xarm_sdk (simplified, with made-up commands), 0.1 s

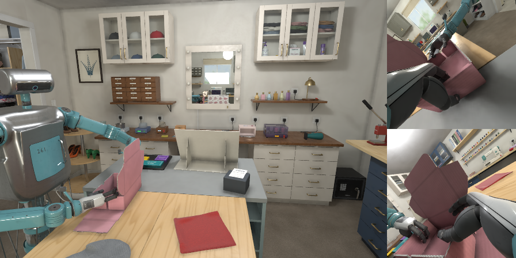R 498 -110 78, 7 99 -14, 99 -5 12, 53, tips 18 14 125, 21 81 126, 5 82 126. L 501 92 31, 1 -9 -100, -13 99 -9, 20, tips 15 -32 122, 21 -66 125, 4 -68 124. Base. Camera 1005 -979 585, -12 97 -22, 99 12 -1
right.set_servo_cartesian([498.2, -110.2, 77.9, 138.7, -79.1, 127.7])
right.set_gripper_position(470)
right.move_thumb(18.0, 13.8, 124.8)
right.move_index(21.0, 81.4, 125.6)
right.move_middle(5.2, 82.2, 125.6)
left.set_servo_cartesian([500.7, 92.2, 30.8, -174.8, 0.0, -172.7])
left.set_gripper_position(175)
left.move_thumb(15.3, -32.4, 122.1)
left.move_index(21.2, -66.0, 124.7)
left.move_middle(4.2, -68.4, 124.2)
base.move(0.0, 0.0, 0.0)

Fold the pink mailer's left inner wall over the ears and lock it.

right.set_servo_cartesian([498.4, -110.0, 72.9, 139.4, -79.4, 127.0])
right.set_gripper_position(477)
right.move_thumb(14.9, 12.4, 124.6)
right.move_index(21.0, 81.1, 125.4)
right.move_middle(4.1, 81.8, 125.6)
left.set_servo_cartesian([501.5, 96.7, 25.1, -168.1, -0.1, -172.7])
left.set_gripper_position(30)
left.move_thumb(17.3, -51.4, 116.1)
left.move_index(20.2, -49.0, 118.7)
left.move_middle(4.2, -60.4, 121.3)
